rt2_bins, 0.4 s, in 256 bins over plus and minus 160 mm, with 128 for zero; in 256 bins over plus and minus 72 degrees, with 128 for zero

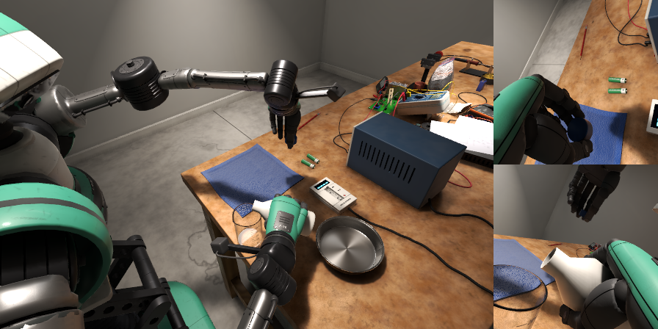R 457 -198 94, 39 53 -76, 69 38 62, 12, tips 15 23 122, 20 56 124, 5 45 119, -12 52 120, -28 66 109. L 584 -97 195, 0 0 -100, -71 -70 -1, 23, tips 15 -24 125, 20 -63 126, 4 -60 126, -12 -55 122, -27 -58 109. Camera 197 -520 594, 39 66 -64, 82 -56 -9

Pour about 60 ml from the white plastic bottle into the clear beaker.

0 129 125 129 113 116 129 255 129 133 124 128 122 125 128 127 130 127 129 128 127 129 129 128 128 128 128 128 128 234 127 128 127 128 128 128 128 127 128 128 128 128 128 128 128
